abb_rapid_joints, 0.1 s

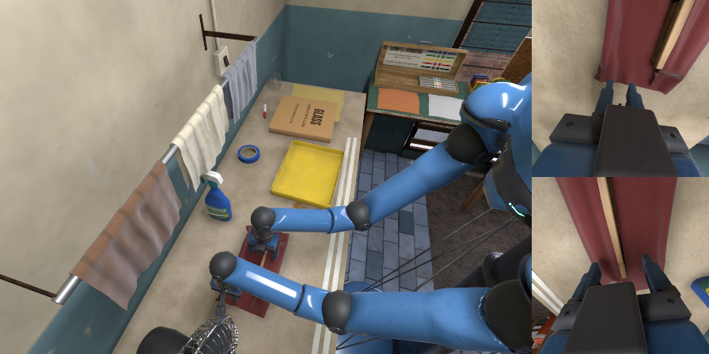R joints -23 34 72 -1 -106 -65, 585 1 904, 1 -1 -100, 100 -3 1, 76. L joints -5 38 65 0 -102 -87, 650 169 900, 1 0 -100, -100 3 -1, 26. Torso joints 691. Base. Camera 449 448 1845, 18 -64 -75, -97 -26 -1
T_ROB_R: MoveAbsJ [-23.4,34.0,72.2,-0.6,-106.0,-65.1], vmax, fine, tool0;
T_ROB_R: g_MoveTo 76.0;
T_ROB_L: MoveAbsJ [-4.7,37.9,64.6,0.0,-102.0,-87.1], vmax, fine, tool0;
T_ROB_L: g_MoveTo 26.2;
Set_torso [690.6];
Set_base [0.0,0.0,0.0];

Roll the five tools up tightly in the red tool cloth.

T_ROB_R: MoveAbsJ [-26.0,33.1,74.0,-0.2,-107.1,-62.3], vmax, fine, tool0;
T_ROB_R: g_MoveTo 80.5;
T_ROB_L: MoveAbsJ [-4.7,36.7,66.8,0.0,-103.4,-87.0], vmax, fine, tool0;
Set_base [0.2,-0.1,0.0];
